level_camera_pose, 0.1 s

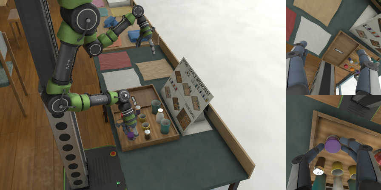R -76 1079 977, 0 100 0, -62 0 78, 41, tips 0 -32 145, 12 25 147, -12 27 146. L 13 832 1492, 0 100 0, 68 0 -73, 126, tips 0 75 145, 12 -74 147, -12 -74 147. Base. Camera 1135, 0 63 77, 100 1 0
R481770494500600500438500578041t500500500i500500500m500500500 L503708623500600500568500427126t500500500i500500500m500500500 B500500500

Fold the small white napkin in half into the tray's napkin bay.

R481770494500600500438500578057t500495500i500511500m500509500
